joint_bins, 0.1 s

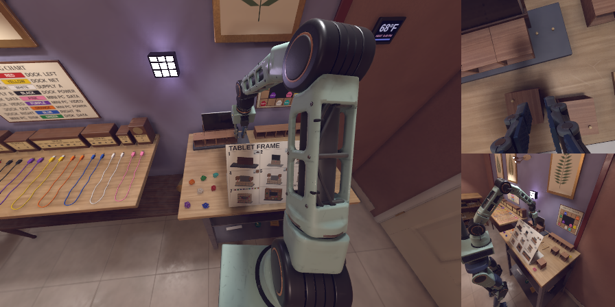R joints 1 34 15 93 -12 41 9, 610 106 173, 22 5 -97, 17 -98 -1, 21. Torso joints 421. Base. Camera -1 137 706, 67 2 -74, 3 -100 0

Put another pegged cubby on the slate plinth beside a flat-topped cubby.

140 124 130 132 131 126 116 39 128 128 128 128
